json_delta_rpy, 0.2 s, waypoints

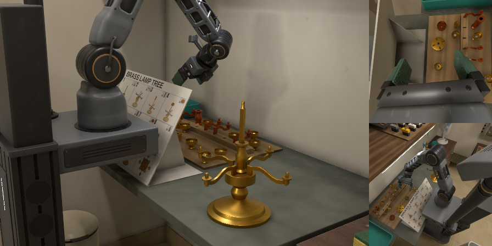R 408 93 251, -13 71 -69, 98 17 0, 94. Base. Camera -419 -1150 533, 53 80 -28, 84 -55 1

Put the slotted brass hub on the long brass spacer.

{"arm": {"position": {"x": 6.0, "y": 52.1, "z": -44.0}, "rotation": {"roll": -0.2, "pitch": -0.4, "yaw": 10.0}}}
